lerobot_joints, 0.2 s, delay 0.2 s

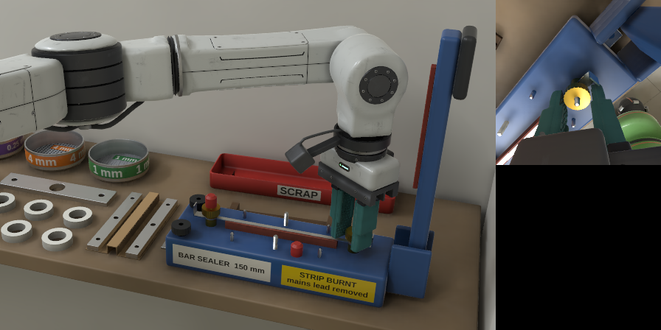R joints 20 83 83 55 -80 -91 -26, 731 -482 79, 1 0 -100, -74 -67 0, 28. Torso joints 305. Camera -92 -416 618, 88 8 -48, 10 -99 3
{"j1.pos": 19.5, "j2.pos": 82.6, "j3.pos": 83.1, "j4.pos": 55.0, "j5.pos": -79.7, "j6.pos": -91.2, "j7.pos": -26.3, "grip.pos": 29, "t1.pos": 305.1}

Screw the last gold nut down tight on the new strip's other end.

{"j1.pos": 19.3, "j2.pos": 83.6, "j3.pos": 84.9, "j4.pos": 54.0, "j5.pos": -81.8, "j6.pos": -90.2, "j7.pos": 17.6, "grip.pos": 20, "t1.pos": 303.8}
